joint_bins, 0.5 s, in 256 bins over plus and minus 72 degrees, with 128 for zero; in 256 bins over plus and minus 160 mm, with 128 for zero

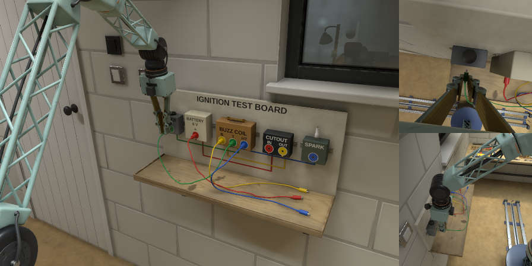R joints -10 32 93 -1 49 11, 839 144 186, 9 0 -100, 0 -100 0, 13. Torso joints 83. Camera -186 -646 706, 79 47 -39, 50 -86 -3

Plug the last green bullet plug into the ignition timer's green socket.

128 130 125 128 129 129 0 128
